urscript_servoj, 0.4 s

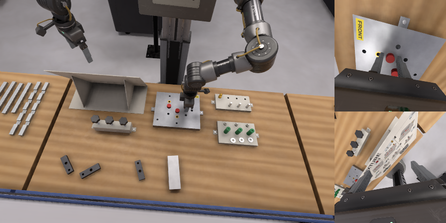R joints 134 49 -133 125 -69 18 -167, 430 -360 333, 0 0 -100, -56 -83 0, 110. L joints 78 15 -114 98 -64 -14 85, 449 122 40, 0 0 -100, 100 7 0, 36. Torso joints 880. Base. Camera 942 57 857, -48 -4 -88, -14 99 3
servoj([2.3384, 0.8599, -2.3143, 2.1737, -1.2031, 0.3207, -2.9210]) # right
rq_move(0) # right
servoj([1.3700, 0.2661, -1.9921, 1.7062, -1.1214, -0.2527, 1.4889]) # left
rq_move(173) # left
set_torso([0.880])
set_base([0.000, 0.000, 0.0000])

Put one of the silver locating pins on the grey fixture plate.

servoj([2.3391, 0.8605, -2.3144, 2.1746, -1.2033, 0.3207, -2.9208]) # right
servoj([1.3929, 0.2721, -1.9784, 1.7411, -1.1445, -0.2434, 1.5165]) # left
rq_move(172) # left
set_base([0.000, 0.000, 0.0001])
